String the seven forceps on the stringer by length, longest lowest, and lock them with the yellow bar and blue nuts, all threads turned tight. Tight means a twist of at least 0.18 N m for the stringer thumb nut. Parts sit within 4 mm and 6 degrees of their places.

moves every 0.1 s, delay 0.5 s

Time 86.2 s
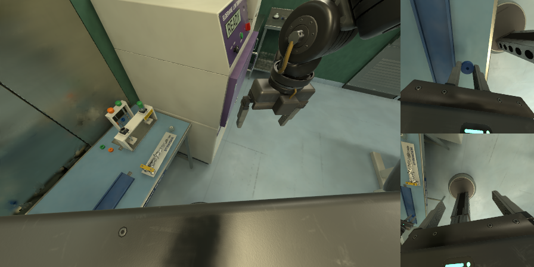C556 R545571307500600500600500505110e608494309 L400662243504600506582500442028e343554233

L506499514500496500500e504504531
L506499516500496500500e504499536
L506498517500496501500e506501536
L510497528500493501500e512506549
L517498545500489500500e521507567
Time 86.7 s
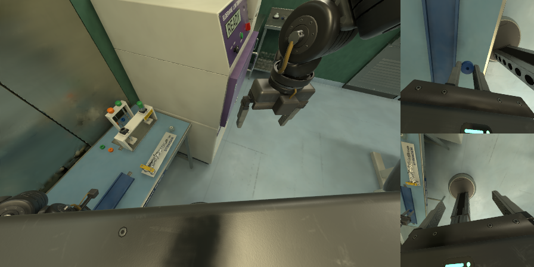C556 R545571307500600500600500505110e608494309 L405661257503600506588500452028e345564243

L521498558500486500500
L524498562500485500500
L525499562500485500500
L524499561500485500500
L522500554501486500500
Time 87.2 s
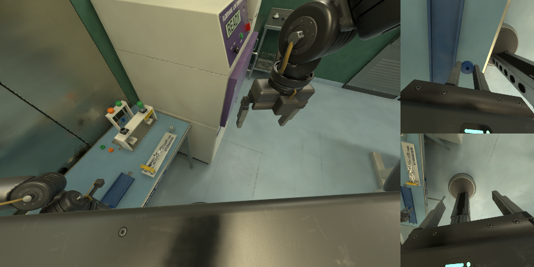C556 R545571307500600500600500505110e608494310 L410660268503600506592500461028e351566268

L519501546501488500500e525497531
L513505534501491500500e519499521
L508509521500494500500
L504509509
hold
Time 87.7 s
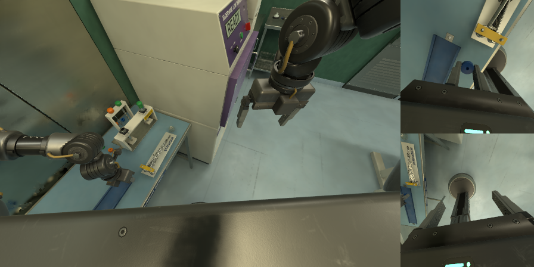C556 R545571307500600500600500505110e608494309 L422659300501600507599500487028e367564296

hold
hold
L500500500
hold
hold
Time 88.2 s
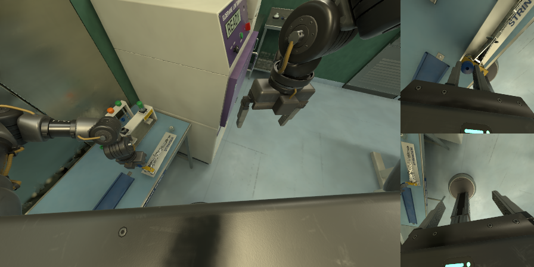C556 R545571307500600500600500505110e608494309 L428663313500600507600501499028e374565303

hold
hold
L500501499
L500503500
L500504500
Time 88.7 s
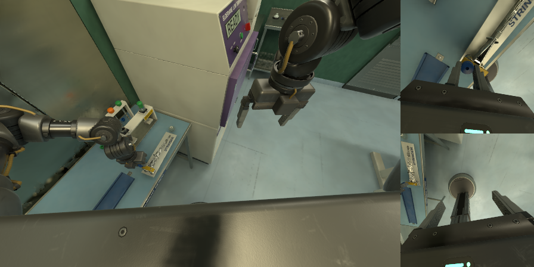C556 R545571307500600500600500505110e608494309 L428663313500600507600500499028e374565303

L500505500
L500505500501500499500
L499505500
L500500500500500500500
L500498500
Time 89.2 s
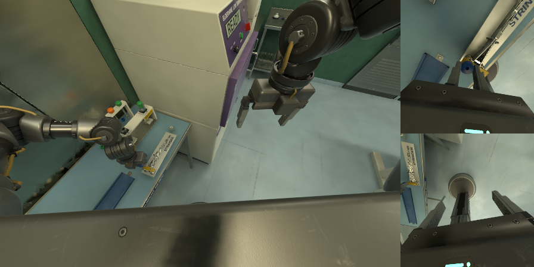C556 R545571307500600500600500505110e608494309 L428664313500600507600500499028e374566303

hold
hold
hold
hold
hold
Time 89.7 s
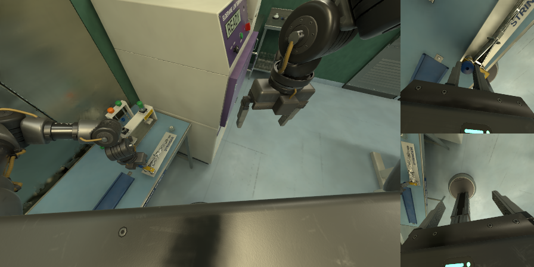C556 R545571307500600500600500505110e608494309 L428664313500600507600500499028e374567302

hold
L499500500500499500500
L499502500
L500504500
L500504500
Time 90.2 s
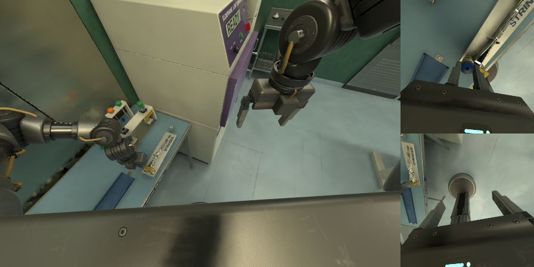C556 R545571307500600500600500505110e608494309 L427664313500600507600500499028e373567302

L500503500
L500503500
L500500500
hold
hold
hold
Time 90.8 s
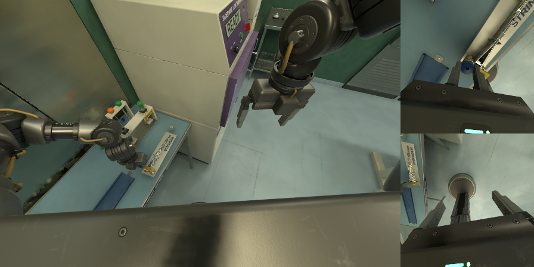C556 R545571307500600500600500505110e608494309 L427666313500600507600500499028e373568302

hold
hold
L500500500500500500510
L500500500500500500507
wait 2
L500500499498500500500
L501500499495499500500
L501499500493498500500
L501499501495498500500
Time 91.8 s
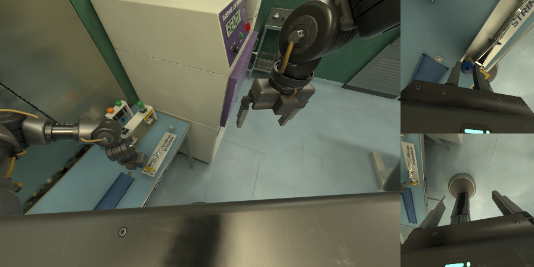C556 R545571307500600500600500505110e608494309 L427666313500600507600500499035e373568302

hold
hold
hold
L500500499500500500484
hold
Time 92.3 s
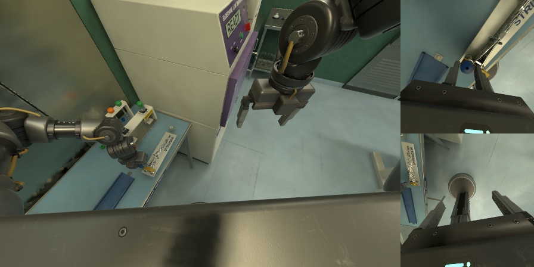C556 R545571307500600500600500505110e608494309 L427666313500600500600500501035e375567303

hold
hold
hold
hold
L501500500500507500500
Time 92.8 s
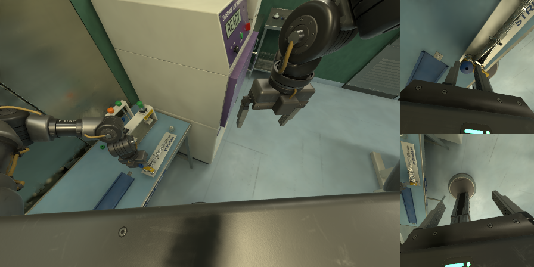C556 R545571307500600500600500505110e608494309 L428666313500600500600500502034e375567304

L501501500500529500500
L501501500500549499500
L501501500500558499500e502495503
L501502500500560500500
L501502500500561500500
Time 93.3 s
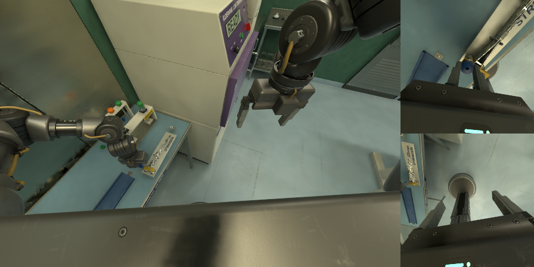C556 R545571307500600500600500505110e608494309 L427666313500600500600500498028e375567304

L502502500500560499500e503496503
L502502500500559499500
L502502500500560500500
L502502500500561500500e503496504
L502502499500560499500
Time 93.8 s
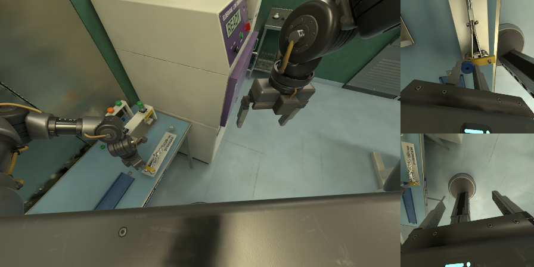C556 R545571307500600500600500505110e608494309 L427666313500600500552500415028e376565305

L502502499499560499500e503494504
L502502499499560500500
L502502499500560499500
L502502499500560499500
L501502499500560500500e500502500
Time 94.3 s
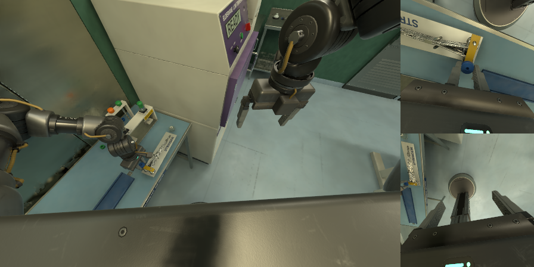C556 R545571307500600500600500505110e608494309 L427666314500600500449500414028e377562307

L501502499500560500500
L501502499500560499500
L501502499500561500500
L501502499500560500500e499505498
L501502499499560500500
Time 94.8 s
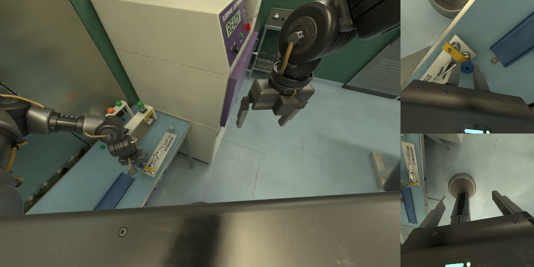C556 R545571307500600500600500505110e608494309 L427666314500600500400500506028e378560308

L501502499499560500500
L500502499500560499500
L500502499500560499500e499502498
L500502500500560500500
L500502500500559500500
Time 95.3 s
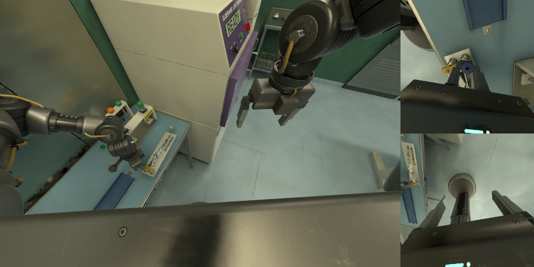C556 R545571307500600500600500505110e608494309 L427666313500600500459500591028e378561308

L500502500500553500510
L501502500500531500507
hold
hold
L499500500500493500500
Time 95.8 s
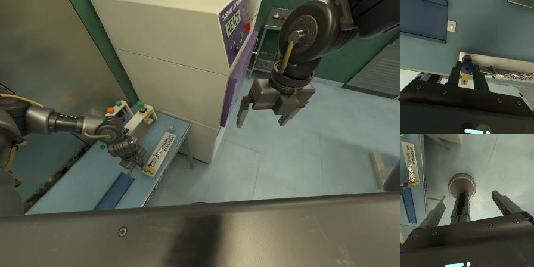C556 R545571307500600500600500505110e608494310 L427666313500600500569500572028e378560308

L499500499500471500500
L500500499500450500500
L500500500500441500500
L499500500500440500500
L500500500500439500500
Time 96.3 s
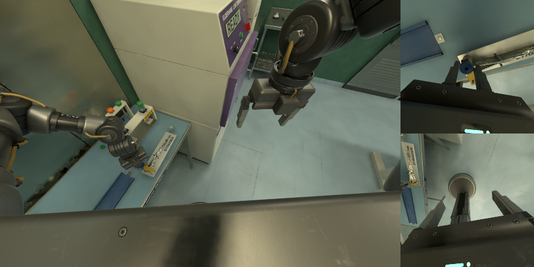C556 R545571307500600500600500505110e608494309 L428667313500600500579500562035e379560308

L500499500500439500500e498504497
L500500500500440500500
L500500500500439500500
L500500500500440500500
L500500500499440500500e500502499
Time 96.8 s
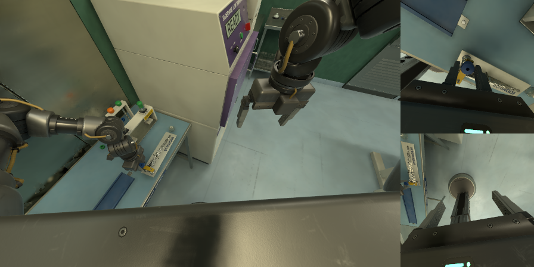C556 R545571307500600500600500505110e608494309 L427667313500600500488500599035e377563306

L500500500499440500500
L500500500500439501500
L500500500500440501500
L501500500500440500500
L500500500500439500500e499503498
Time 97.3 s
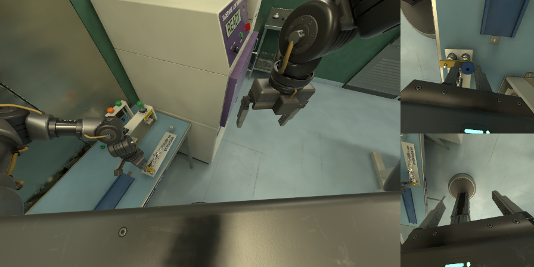C556 R545571307500600500600500505110e608494309 L427667313501600499406501533035e376566304

L500500499500439500500
L500500500500439500500
L500500500499440500500
L500500500500440500500
L500500499500439501500e500504499
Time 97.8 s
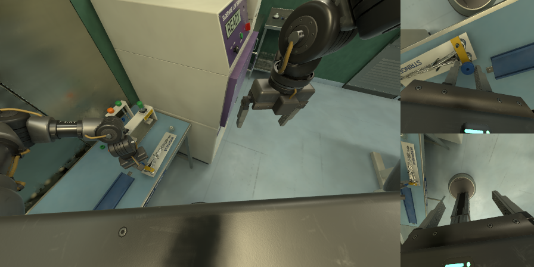C556 R545571307500600500600500505110e608494309 L427667313500600500429500430035e375569303

L500500500500440500500
L500500500500440500500
L500500500499440500500e501503499
L500500500499439500500
L500499500500439500500
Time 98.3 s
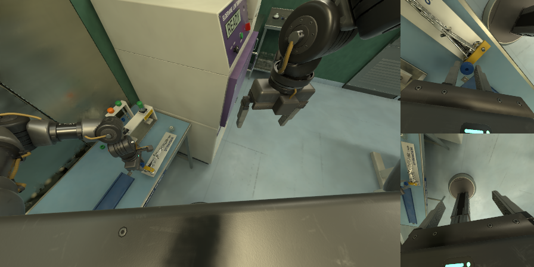C556 R545571307500600500600500505110e608494309 L428667313500600500542500409035e374572301

L500500500500446500500
L500500499500470500500
L501500500500490500500
hold
hold
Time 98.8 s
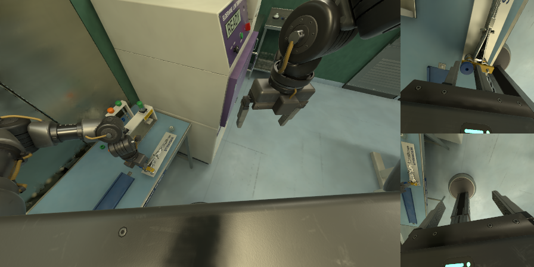C556 R545571307500600500600500505110e608494309 L427666313500600500600500497035e373574299

L500500500500501500484
hold
L499500499500500500500
hold
L501500500500507500500
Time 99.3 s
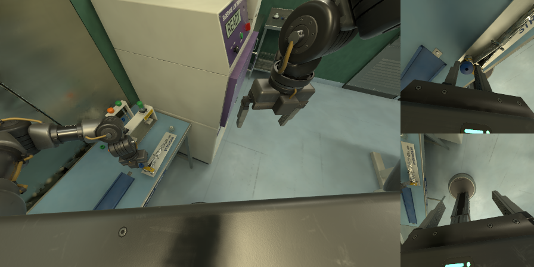C556 R545571307500600500600500505110e608494309 L428667313500600500599500514035e373575299

L501500500500529500500e501496503
L501500500500550499500
L501500500500559500500
L501500500500560500500e501494504
L501500500500560499500
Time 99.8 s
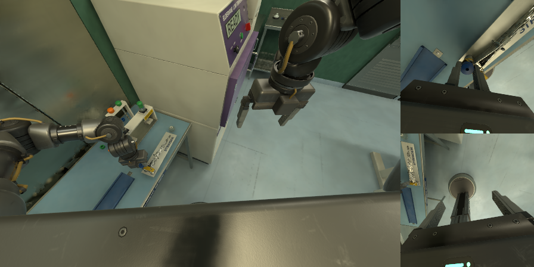C556 R545571307500600500600500505110e608494309 L427667313500600500599500510028e374575299

L501500500500561499500
L501500500500560499500
L501500500500560500500e502494504
L501500500500561500500
L501500500500560500500
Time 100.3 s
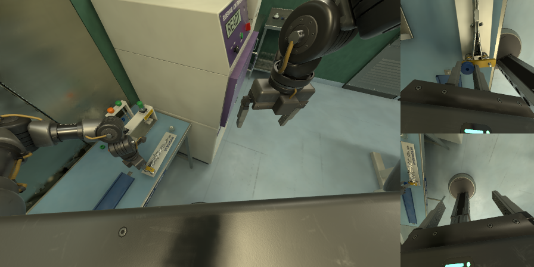C556 R545571307500600500600500505110e608494309 L427667313500600500561500421028e374572301

L501500500500560500500
L501500500500560500500e501494504
L501500500500560500500
L501500500500560500500
L501500500500560500500e502494504
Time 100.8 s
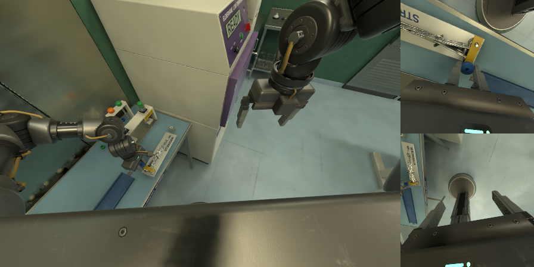C556 R545571307500600500600500505110e608494309 L427667313500600500456500410028e375570302

L501500500500561500500
L501500500500560500500
L501500500500560500500
L501500500500560500500e504493505
L501500500500560500500
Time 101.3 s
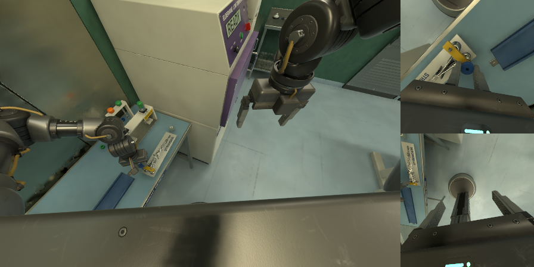C556 R545571307500600500600500505110e608494309 L427667313500600500400500499028e376567304

L501500500500560500500
L501500500500560500500
L501500500500560500500e503494504
L501500500500560500500
L501500500500560500500
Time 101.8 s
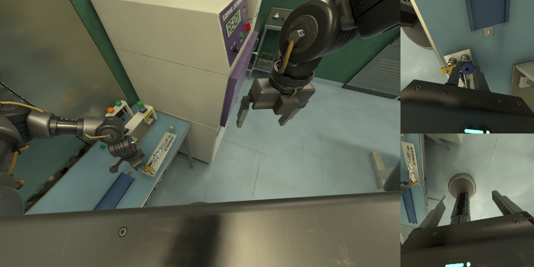C556 R545571307500600500600500505110e608494309 L427667313500600500454500589028e377564306

L501500500500553500510
L501500500500531500507
hold
hold
L500500500500492500500e500498501
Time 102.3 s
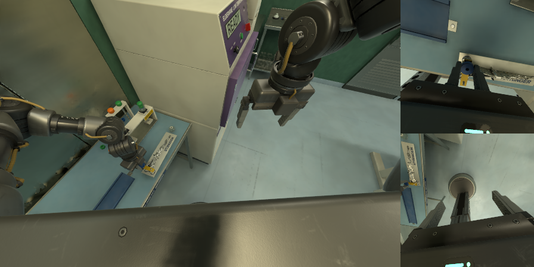C556 R545571307500600500600500505110e608494309 L427667313500600500559500581028e378562308

L500500500500470500500
L500500500500450500500
L500500500500441500500
L499500499500440500500e497503497
L499499500500439500500
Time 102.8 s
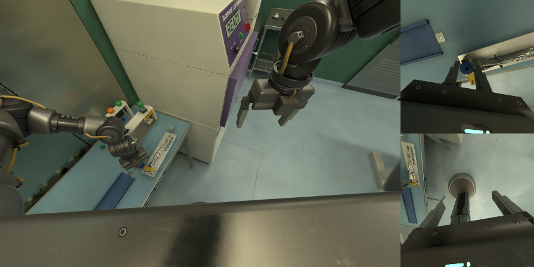C556 R545571307500600500600500505110e608494309 L427667313500600500576500565035e378561308

L500499500500439500500
L501500500500439500500
L501500500500440500500
L500500500500440500500e499504498
L499500499500440500500
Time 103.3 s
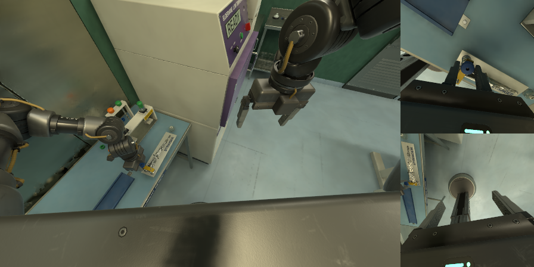C556 R545571307500600500600500505110e608494309 L427667313500600500485500599035e377563306

L500499500500440500500
L500499500499439500500
L500500500499439500500e500504498
L500500499500439501500
L501500500500439501500
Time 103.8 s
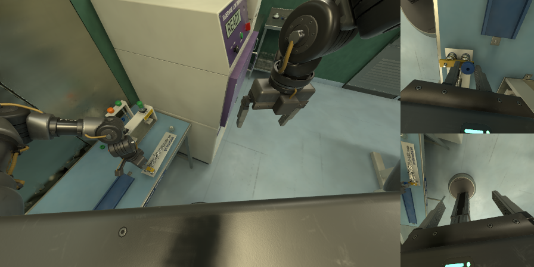C556 R545571307500600500600500505110e608494309 L428666313500600500405500530035e376566304

L501500500500439500500
L500500500500440500500e498504497
L500499500500440500500
L500499500500440500500
L500500499500439500500e499503498
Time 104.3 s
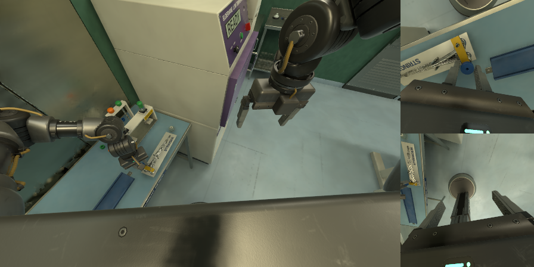C556 R545571307500600500600500505110e608494309 L428666313500600500431500427035e375569303

L500500500500439500500
L500499500500439500500
L499500500499440500500
L500500500499440500500
L500500500500439500500e500501499
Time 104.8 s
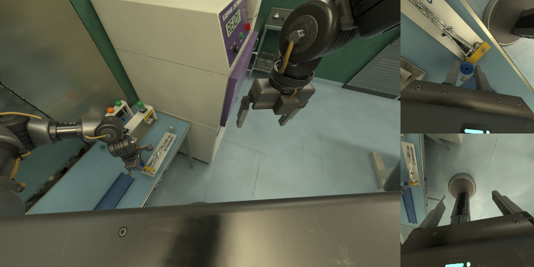C556 R545571307500600500600500505110e608494309 L428666313500600500535500406035e374571301

L500500500500447500500
L500500500500469500500
L500500499
hold
hold
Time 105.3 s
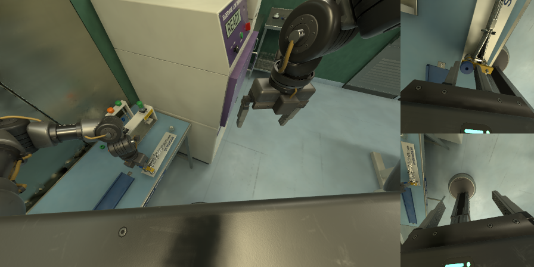C556 R545571307500600500600500505110e608494309 L427666313500600500600500490035e374573300

L500500500500500500484
hold
hold
hold
L501499500500508500500
L501500500500530500500
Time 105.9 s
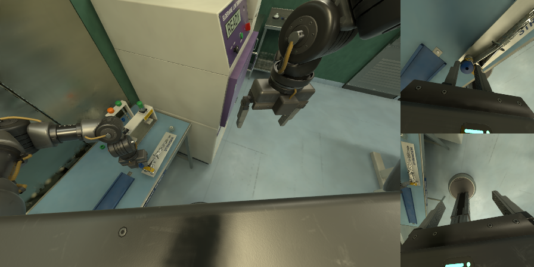C556 R545571307500600500600500505110e608494309 L427666313500600500598500518035e373574299

L501500500500550500500
L501500500500559500500
L501500500500561500500e501494504
L501500500500561500500
L501500500500560500500
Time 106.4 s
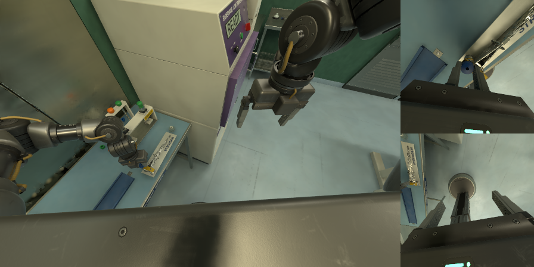C556 R545571307500600500600500505110e608494309 L427666313500600500600500499027e374574300

L501500500500561500500
L501500500500561499500e501494503
L501500500500560499500
L501500500500560500500
L501500500500561500500
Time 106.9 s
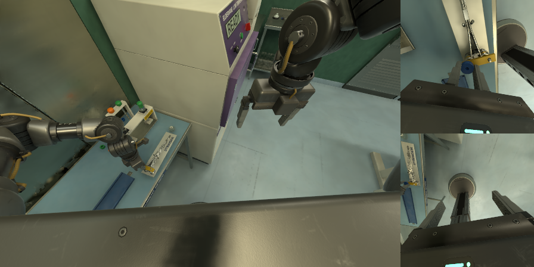C556 R545571307500600500600500505110e608494309 L427666313500600500545500411027e374571301

L501500500500561500500e502495504
L501500499500561499500
L501500499500561499500
L501500499500561499500e502494503
L501500499500562499500
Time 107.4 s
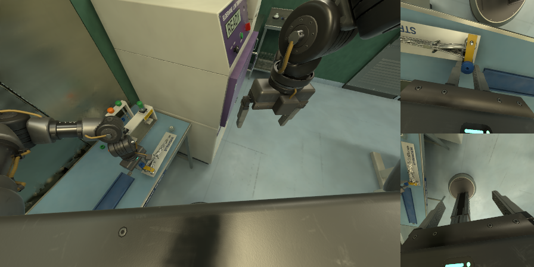C556 R545571307500600500600500505110e608494309 L427666313500600499440499420027e375569302

L501500499500561499500
L501500499500561499500
L501500499500561499500e502494503
L501500499500561499500
L501500499499560500500
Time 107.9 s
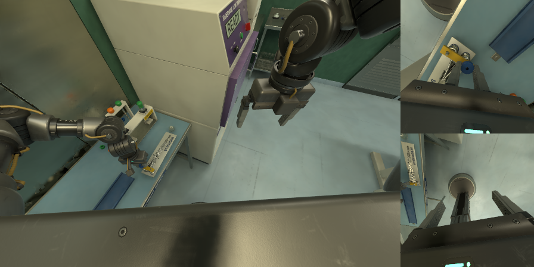C556 R545571307500600500600500505110e608494309 L427666313499600500402500519027e376566304

L501500499499560500500
L501500499499561500500e502494504
L501500500499561499500
L501500500499561499500e502492504
L501500500500553500510
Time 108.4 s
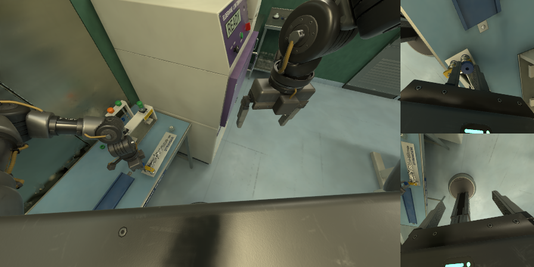C556 R545571307500600500600500505110e608494309 L427666313500600500474500597027e377563306

L501500500500530500508
L501500500500511500500
hold
L499500499500492500500
L499500500500470500500
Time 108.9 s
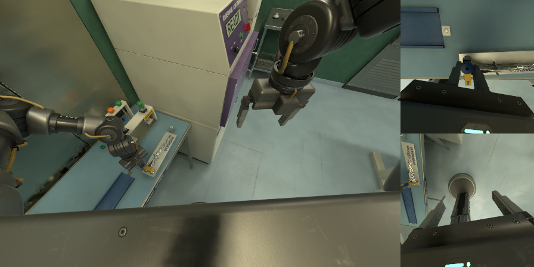C556 R545571307500600500600500505110e608494309 L427666313500600500573500568027e378560308

L500500500500450500500
L500500500500441500500e497504497
L500500500500439500500
L500499500500439500500
L500499500500439500500
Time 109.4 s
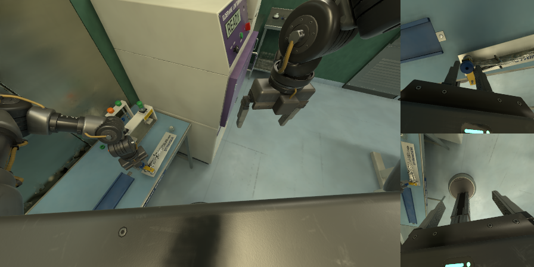C556 R545571307500600500600500505110e608494309 L428667313500600500567500575035e378561308

L500500500500440500500e500504498
L500500500499440500500
L501500500500439500500
L500500500500439501500
L500500500500440501500e499503499
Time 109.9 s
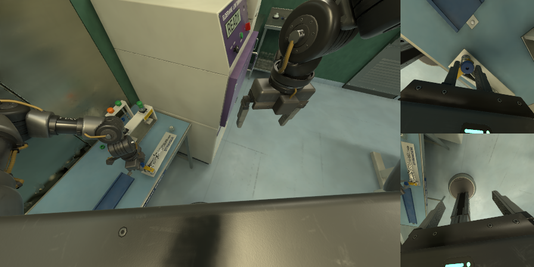C556 R545571307500600500600500505110e608494309 L428666313500600500463500593035e376564305

L500500500500439500500
L500500499500440500500
L500500499500439500500
L500499500500440500500e499503498
L500500500500439500500
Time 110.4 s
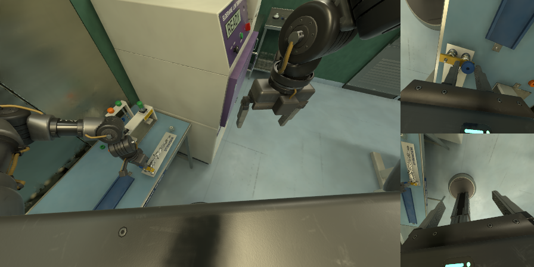C556 R545571307500600500600500505110e608494309 L428667313500600500400500508035e376567304

L501500501500439500500
L500500500499439500500
L500499500499439500500e501503499
L500500499500440500500
L500500500500440500500
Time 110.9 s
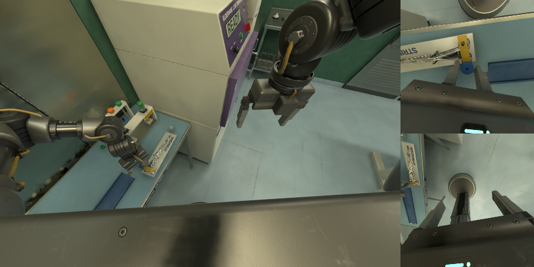C556 R545571307500600500600500505110e608494309 L428666313500600500449500414035e375569302

L500500500500439500500
L500499500500439501500e501503500
L500500500500440500500
L501500500500439500500
L500500500499446500500
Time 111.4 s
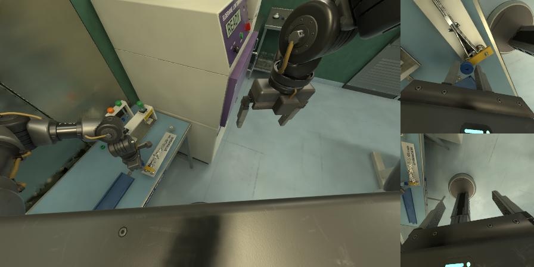C556 R545571307500600500600500505110e608494309 L428666313500600500554499416035e374572301

L500500500499469500500
hold
hold
L501499500501501500484
hold
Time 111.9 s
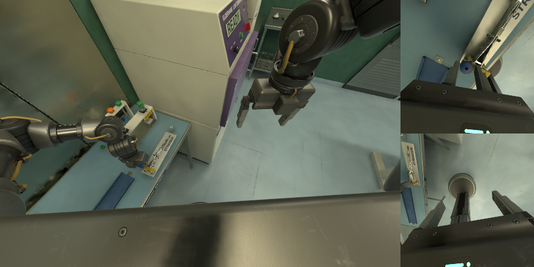C556 R545571307500600500600500505110e608494309 L428666313500600499599500514035e374574299

L500500499500500500500
L502500500
hold
L502500500500518499500e501496502
L502500500500542499490
